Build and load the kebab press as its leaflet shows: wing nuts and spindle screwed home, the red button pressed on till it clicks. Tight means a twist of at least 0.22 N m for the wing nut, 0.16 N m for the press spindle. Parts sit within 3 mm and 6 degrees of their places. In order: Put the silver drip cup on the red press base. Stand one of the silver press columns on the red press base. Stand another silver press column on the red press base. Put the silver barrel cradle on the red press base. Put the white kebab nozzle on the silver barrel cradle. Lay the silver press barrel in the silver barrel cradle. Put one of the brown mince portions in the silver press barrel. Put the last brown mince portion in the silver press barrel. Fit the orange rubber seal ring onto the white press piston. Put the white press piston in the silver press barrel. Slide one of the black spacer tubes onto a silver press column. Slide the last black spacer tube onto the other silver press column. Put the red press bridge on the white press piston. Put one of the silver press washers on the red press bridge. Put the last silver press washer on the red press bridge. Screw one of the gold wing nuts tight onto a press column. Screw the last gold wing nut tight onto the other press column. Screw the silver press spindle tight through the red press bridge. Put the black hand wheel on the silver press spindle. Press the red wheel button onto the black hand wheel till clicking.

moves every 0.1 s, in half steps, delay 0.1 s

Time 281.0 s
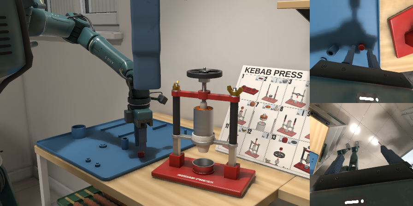C514 R497512334500600500503500400110e435456292 L485598505499600500534500406036e433505543

hold
L501500499
hold
hold
hold
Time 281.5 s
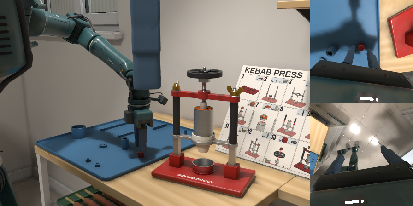C514 R497512334500600500503500400110e435456292 L486598505499600500534500406036e434506543

L500514500
L500526500
L499528501
L499522501
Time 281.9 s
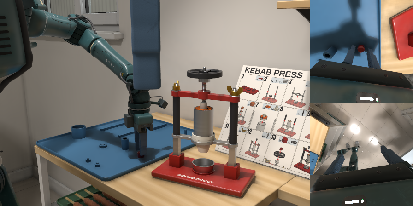C514 R497512334500600500503500400110e435456292 L486602505499600500534500406036e435507543

L500512500
hold
L500500500
L500500500500500500475
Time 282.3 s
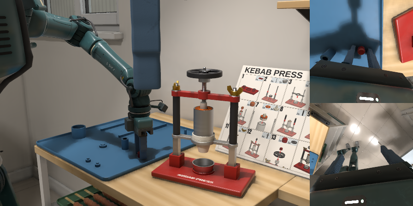C514 R497512334500600500503500400110e435456292 L485604505499600500534500406036e436508542

hold
hold
hold
hold
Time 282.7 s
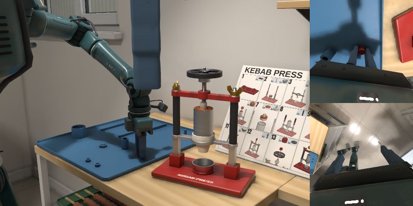C514 R497512334500600500503500400110e435456292 L485604505499600500534500406021e436508542

hold
L500486500
L500468500
L500438500
L501412499
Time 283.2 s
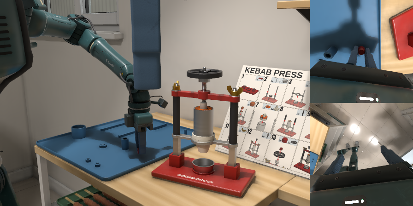C514 R497512334500600500503500400110e435456292 L486599505499600500534500406021e434507543

L508394494e480466509
L514386488501498501500
L522382482
L528384477
